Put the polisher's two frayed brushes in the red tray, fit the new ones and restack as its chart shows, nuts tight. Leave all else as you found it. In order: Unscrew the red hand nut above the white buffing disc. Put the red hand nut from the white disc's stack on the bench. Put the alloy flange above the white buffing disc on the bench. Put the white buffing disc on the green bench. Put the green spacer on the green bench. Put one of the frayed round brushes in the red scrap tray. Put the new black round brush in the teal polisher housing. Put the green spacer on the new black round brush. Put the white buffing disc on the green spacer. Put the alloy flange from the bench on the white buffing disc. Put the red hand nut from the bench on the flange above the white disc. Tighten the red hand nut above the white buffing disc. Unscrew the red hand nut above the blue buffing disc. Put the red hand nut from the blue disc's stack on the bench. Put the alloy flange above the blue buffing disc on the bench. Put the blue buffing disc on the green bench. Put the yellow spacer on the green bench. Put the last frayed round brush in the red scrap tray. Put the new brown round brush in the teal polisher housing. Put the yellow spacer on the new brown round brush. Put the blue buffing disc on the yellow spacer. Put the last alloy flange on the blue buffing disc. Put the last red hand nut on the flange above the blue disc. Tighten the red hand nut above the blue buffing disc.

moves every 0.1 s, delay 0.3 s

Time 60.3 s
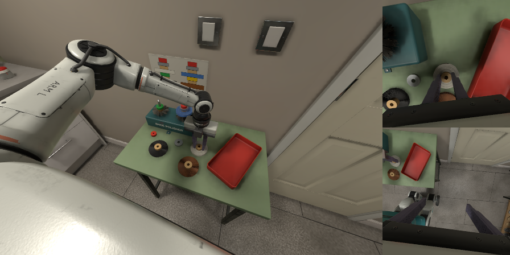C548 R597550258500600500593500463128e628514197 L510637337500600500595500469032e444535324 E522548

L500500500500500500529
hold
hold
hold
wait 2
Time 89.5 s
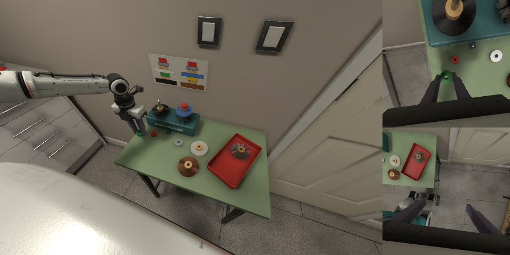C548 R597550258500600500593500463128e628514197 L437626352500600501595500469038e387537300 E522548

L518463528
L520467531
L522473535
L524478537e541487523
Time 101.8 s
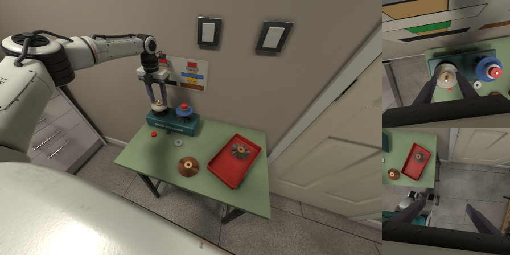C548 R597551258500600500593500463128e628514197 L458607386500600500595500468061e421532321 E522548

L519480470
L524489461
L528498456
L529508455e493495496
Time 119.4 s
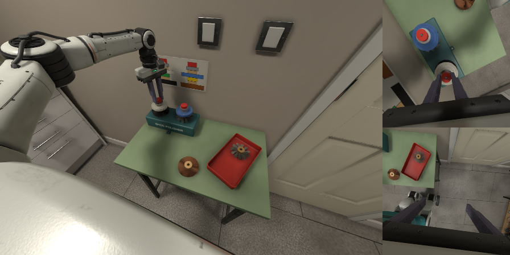C548 R597551259500600500593500463128e628514197 L458604386500600500430500428030e420533321 E522548

hold
hold
L500502499500500500510
L500502499500500500509
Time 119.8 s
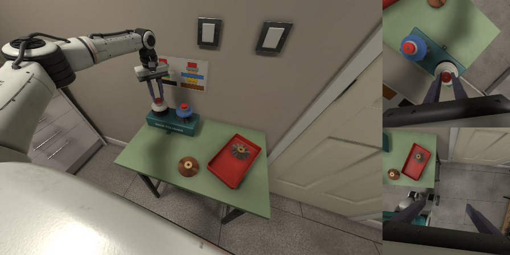C548 R597551259500600500593500463128e628514197 L458604386500600500413500451030e420533321 E522548

hold
hold
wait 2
L501500500500496500500
L500500501500477500500e502496500
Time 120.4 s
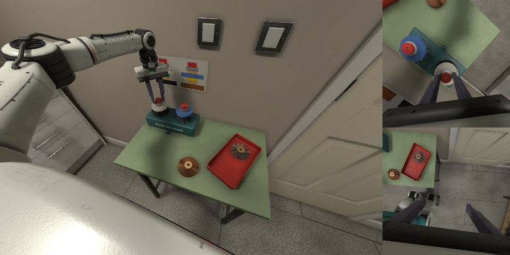C548 R597551258500600500593500463128e628514197 L458604386500600500413500451040e420533321 E522548

L500500501500456500500
L500498500500446500500
L500499499500445500500
L500500500500445500500e501497500
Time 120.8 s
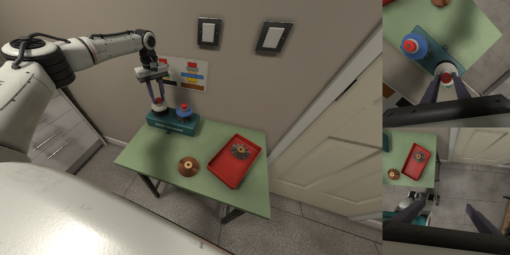C548 R597551258500600500593500463128e628514197 L458604385500600500420500439039e420533321 E522548

L500500500500444500500
L500499500500444500500
L500500500500445500500e500497499
L500500500500445500500
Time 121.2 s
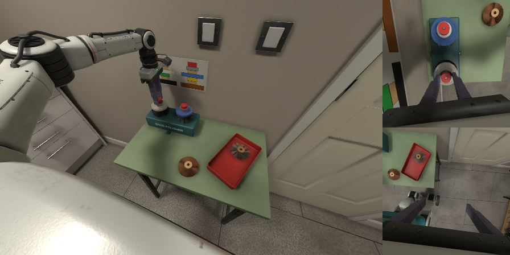C548 R597551258500600500593500463128e628514197 L458604386500600500489500401039e420532321 E522548

L500499500500445500500
L500500500500445500500e500498499
L500500500500444500500
L500499500500444499500e501497501
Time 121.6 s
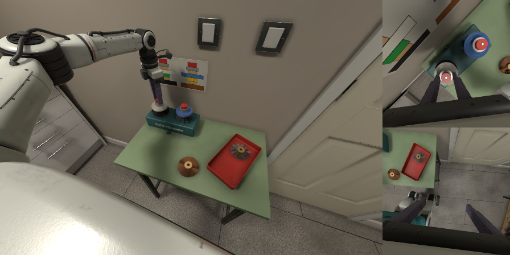C548 R597551259500600500593500463128e628514197 L458604386500600500566500425039e421531321 E522548

L500500500500445499500
L500500500500445500500e501497500
L500499500500445500500
L500499500500445500500e502495500
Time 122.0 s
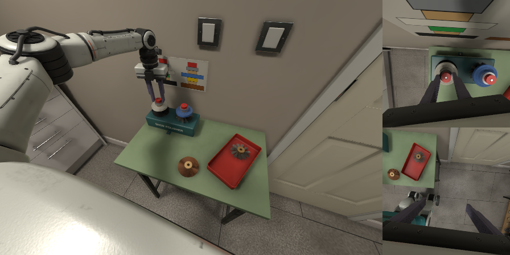C548 R597551258500600500593500463128e628514197 L458604386500600500600500499039e421530320 E522548

L500500500500445500500
L500500500500444500500
L500499500500444500500
L500499500500445500500e502495500
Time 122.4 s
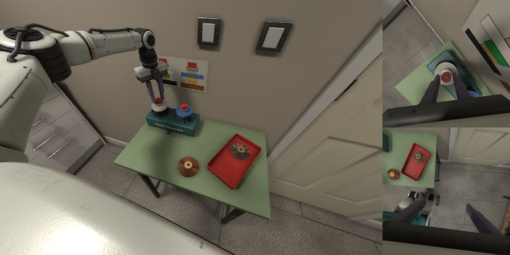C548 R597551258500600500593500463128e628514197 L458603386500600500576500565039e421529320 E522548

L500500500500449500500
L500500501500468500500
L499501500500488500500
L500500500
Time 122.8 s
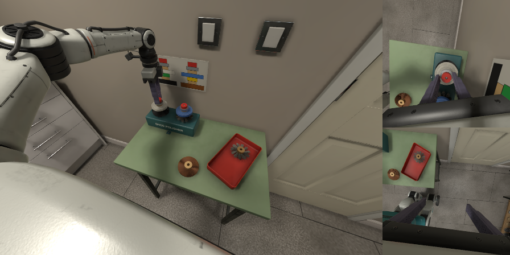C548 R597551258500600500593500463128e628514197 L458603386500600500492500600039e422528320 E522548

L500499500500500500461
hold
hold
hold
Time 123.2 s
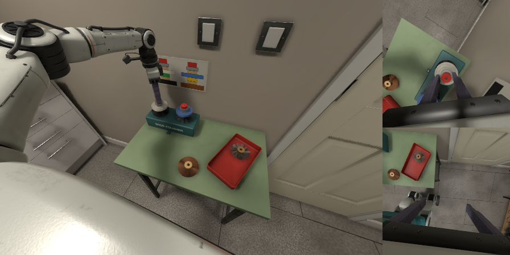C548 R597551258500600500593500463128e628514197 L458603386500600500464500593039e422527320 E522548

L500501500500504500500
L500501500500523500500
L500501500500544500500
L500501500500554500500e498501499
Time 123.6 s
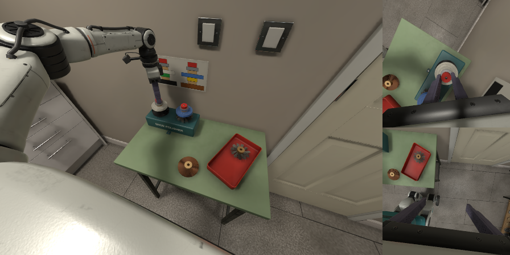C548 R597551258500600500593500463128e628514197 L458603386500600500464500593030e422527320 E522548

L500501500500555500500
L500501500500555500500
L500501500500555499500e498503500
L500501500500556500500
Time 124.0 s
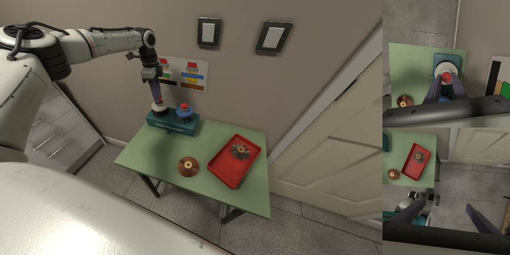C548 R597551258500600500593500463128e628514197 L458603386500600500518500598030e422528320 E522548

L500501500500556500500
L500501500500555500500e499502500
L500501500500555500500
L500501500500555500500
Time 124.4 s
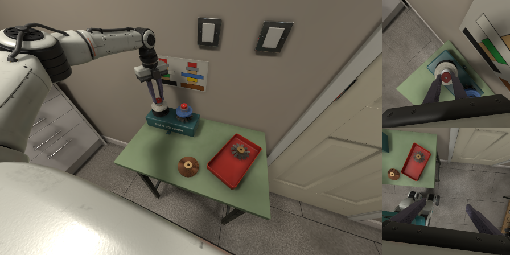C548 R597551258500600500593500463128e628514197 L458603386500600500585500553030e421529321 E522548

L500501500500555500500e500500500
L500501500500556500500
L500501500500556500500
L500501500500555500500
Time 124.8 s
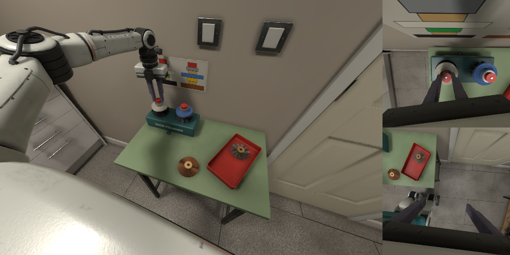C548 R597551259500600500593500463128e628514197 L458603386500600500597500474030e421531321 E522548

L500501500500555500500e500500500
L499501500500556500500
L499501500500556500500
L499501500500555500500
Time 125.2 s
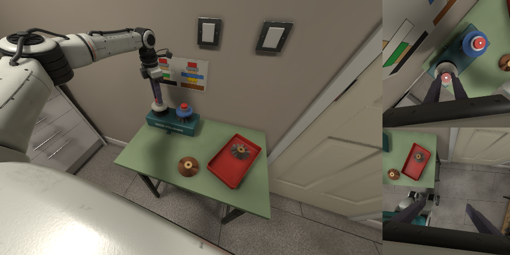C548 R597551258500600500593500463128e628514197 L458603386500600500546500411030e421532321 E522548

L500501500500555500500e500501500
L500501500500555500500
L500501500500552500500
L500501500500533500500
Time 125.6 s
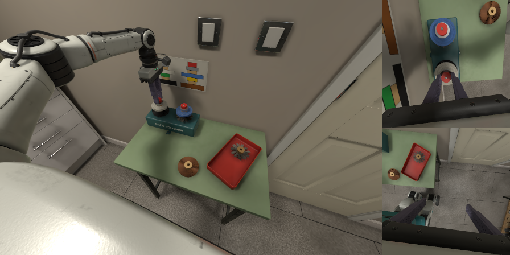C548 R597551258500600500593500463128e628514197 L458603386500600500465500406030e420532321 E522548

hold
hold
hold
L500501500500500500510
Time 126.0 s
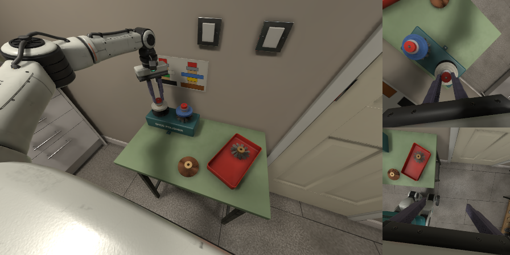C548 R597551258500600500593500463128e628514197 L458603386500600500413500450030e420533321 E522548

L500501500500500500509
hold
hold
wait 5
L500499500
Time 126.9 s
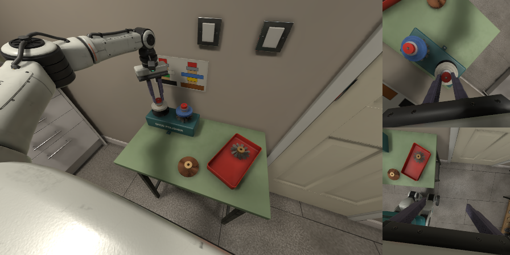C548 R597551259500600500593500463128e628514197 L458603386500600500413500451034e420533321 E522548

L500499500500487500500
L500499500500465500500e501495500
L500500500500450500500
L500500501500446500500
L500501500500445500500
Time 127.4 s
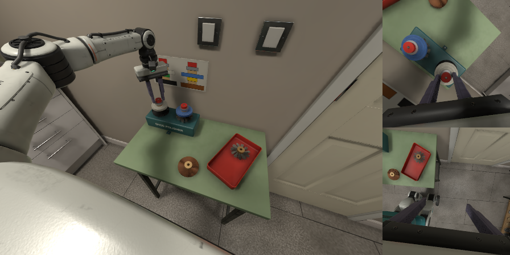C548 R597551258500600500593500463128e628514197 L458603386500600500417500445039e420533321 E522548

L500500500500444500500e501495500
L500500500500444500500
L500499500500445500500
L500500500500445500500
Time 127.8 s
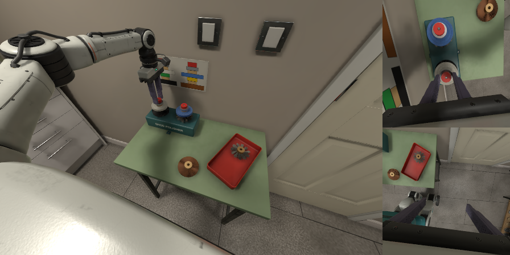C548 R597551258500600500593500463128e628514197 L458603386500600500479500402039e420532321 E522548

L500500500500445500500e501497500
L500500500500445500500
L500500500500445500500
L500501500500444500500e501498500
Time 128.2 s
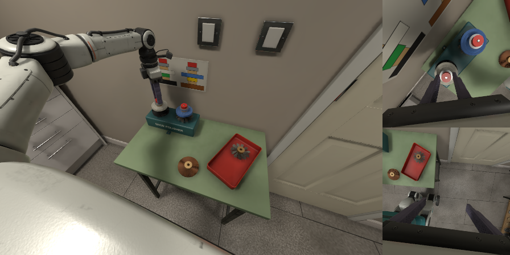C548 R597551258500600500593500463128e628514197 L458603386500600500558500419039e420531320 E522548

L500500500500444499500
L500499500500445499500
L500500500500445500500e502496500
L500501500500445500500
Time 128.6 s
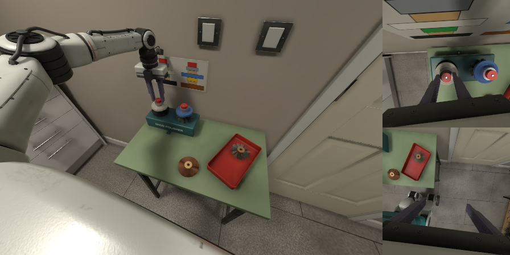C548 R597551258500600500593500463128e628514197 L458604386500600500598500478039e421530321 E522548

L501499500500445500500
L500500500500444500500e502497500
L500500500500444500500
L500500500500445499500
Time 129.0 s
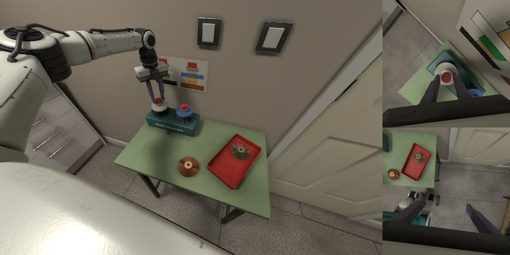C548 R597551258500600500593500463128e628514197 L458604386500600500576500565039e421529320 E522548

L500500500500445499500e500496499
L500500500500457500500
L500499500500479500500
hold
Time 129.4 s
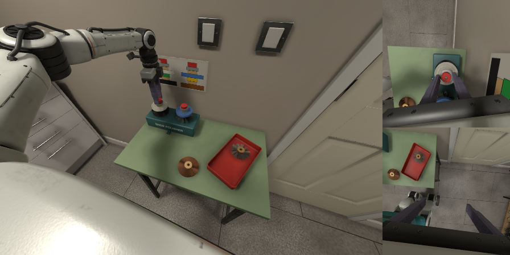C548 R597551258500600500593500463128e628514197 L458603386500600500503500600039e421528320 E522548

hold
L500500500500500500461
hold
hold
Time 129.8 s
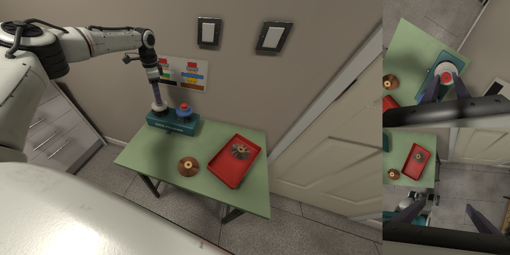C548 R597551258500600500593500463128e628514197 L458603386500600500464500593039e422527320 E522548

hold
hold
hold
L500500500500513500500
L500501500500535500500
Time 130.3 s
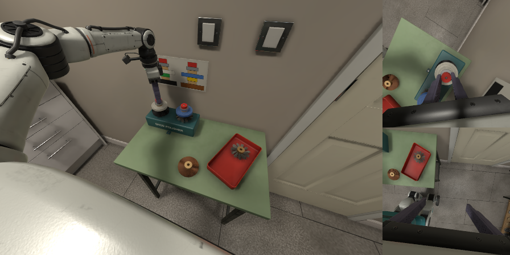C548 R597551258500600500593500463128e628514197 L458603386500600500464500593030e422527320 E522548

L500501500500550500500
L500501500500554500500e500500500
L500501500500555500500
L500501500500556500500
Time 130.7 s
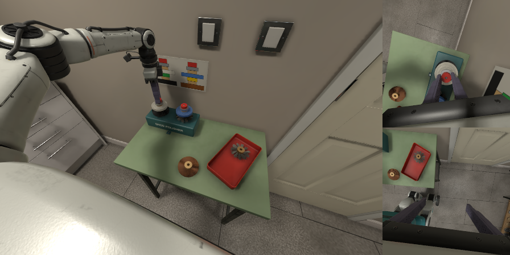C548 R597551258500600500593500463128e628514197 L458603386500600500497500600030e421528320 E522548

L500501500500556500500
L500501500500555500500e500501500
L500501500500555500500
L500501500500555500500
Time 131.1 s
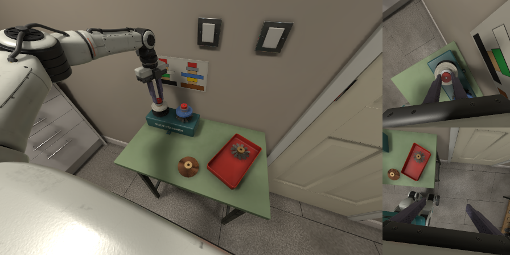C548 R597551259500600500593500463128e628514197 L458604386500600500572500570030e421529320 E522548

L500501500500556500500
L500501499500556500500e499501500
L500501499500555500500
L500501500500555500500
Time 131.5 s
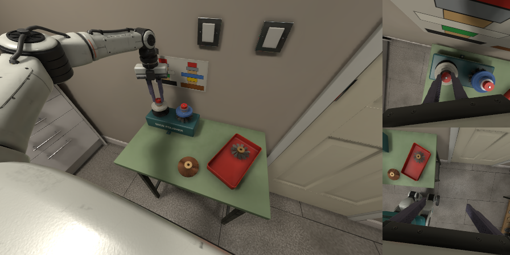C548 R597551258500600500593500463128e628514197 L458603386500600500600500505030e421530321 E522548

L499501500500555500500e499502500
L499501500500556500500
L499501500500556500500
L499501500500555500500e499501500
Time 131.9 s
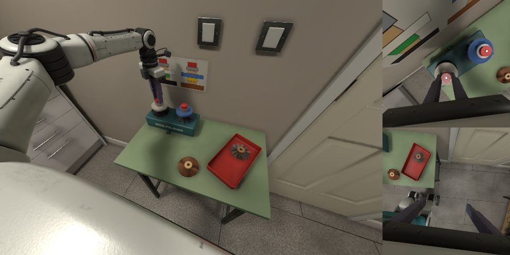C548 R597551258500600500593500463128e628514197 L458603386500600500571500430030e421531321 E522548

L499501500500555500500
L499501500500555500500
L499501500500555500500e499501500
L499501500500556500500
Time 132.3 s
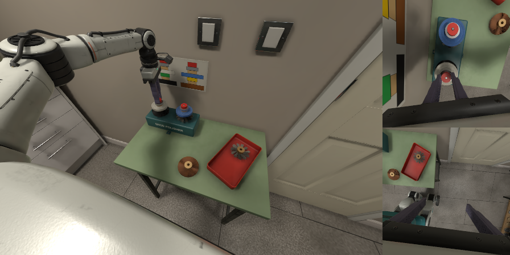C548 R597551258500600500593500463128e628514197 L458603386500600500496500400030e420532321 E522548

L499501500500543500500
L499501500500521500500
hold
hold
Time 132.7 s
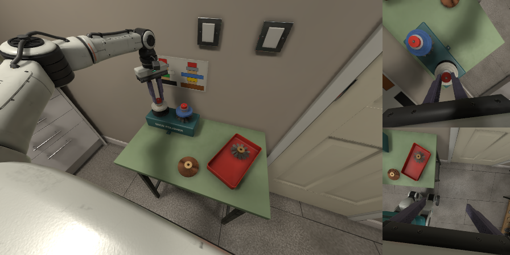C548 R597551259500600500593500463128e628514197 L458604386500600500418500442030e420533321 E522548

L499500501500499500510
hold
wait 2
L500500500
L502500500500500500500
